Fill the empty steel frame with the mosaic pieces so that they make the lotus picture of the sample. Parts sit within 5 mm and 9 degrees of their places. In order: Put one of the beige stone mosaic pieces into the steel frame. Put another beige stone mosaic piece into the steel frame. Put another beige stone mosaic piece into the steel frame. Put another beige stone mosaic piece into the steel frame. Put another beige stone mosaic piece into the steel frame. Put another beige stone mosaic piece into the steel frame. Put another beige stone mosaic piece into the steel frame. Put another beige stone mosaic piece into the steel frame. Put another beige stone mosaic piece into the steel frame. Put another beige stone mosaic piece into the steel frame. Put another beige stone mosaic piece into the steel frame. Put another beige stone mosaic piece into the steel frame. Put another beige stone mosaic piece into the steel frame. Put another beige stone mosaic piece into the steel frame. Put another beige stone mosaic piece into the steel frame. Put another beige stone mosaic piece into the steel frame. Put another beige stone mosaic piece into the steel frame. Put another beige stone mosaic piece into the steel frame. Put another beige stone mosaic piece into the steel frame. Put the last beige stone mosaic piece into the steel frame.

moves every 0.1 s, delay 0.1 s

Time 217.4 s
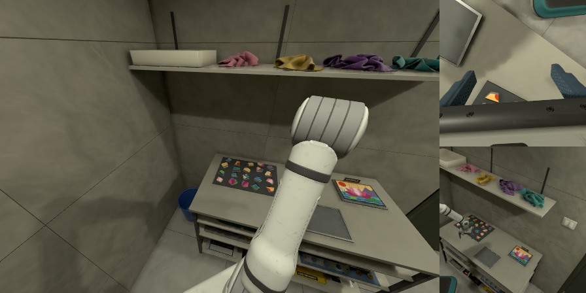C534 R586655361500600500408500461110e548529307

B509508470
R500500501 B514507451
R501500500 B519507432
B523506412
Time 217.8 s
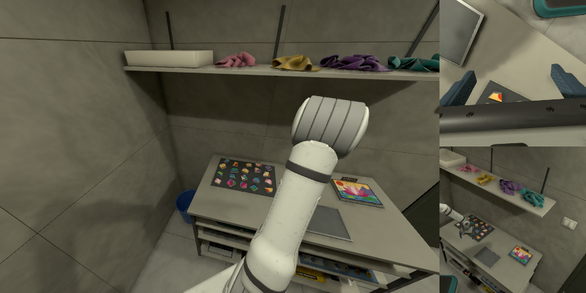C534 R587655360500600500408500461110e547529307

B526505395
R501500500 B529503380
R501500498500501500500 B532501370
R501501500 B533500365
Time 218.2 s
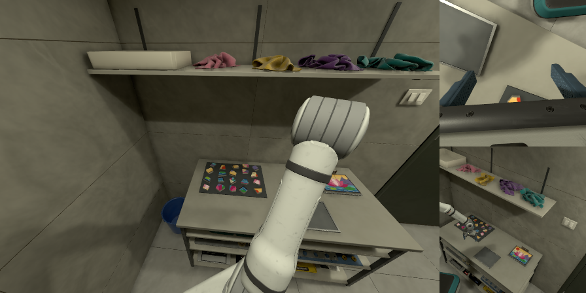C534 R587654360500600500408500461110e547529307

R501501501 B531500364
B530498367
B531494381
B525497399
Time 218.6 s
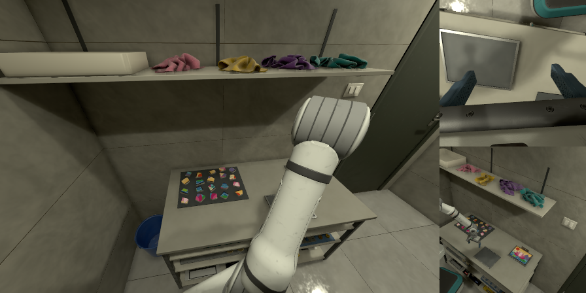C534 R587654360500600500408500462110e547529307

R497498498 B519498413
B515494435
B509494454
R499499499500499500500 B503494471
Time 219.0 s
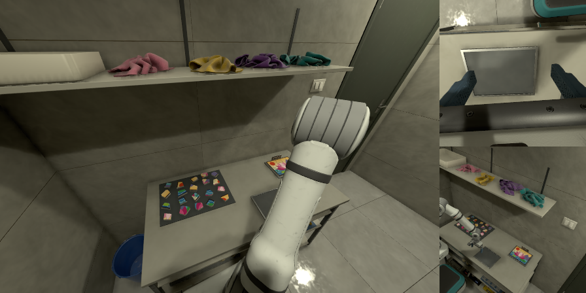C534 R587655360500600499408499462110e547530306

hold
R499501503
hold
hold
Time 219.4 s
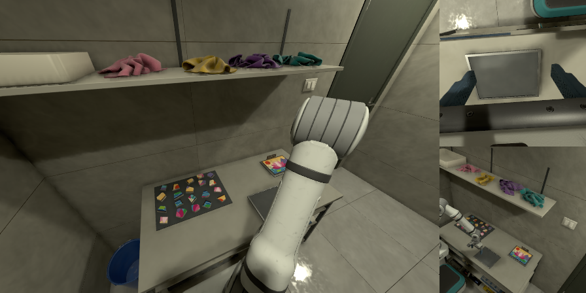C534 R586655361500600500408500461110e547529307

R501500499
hold
hold
hold
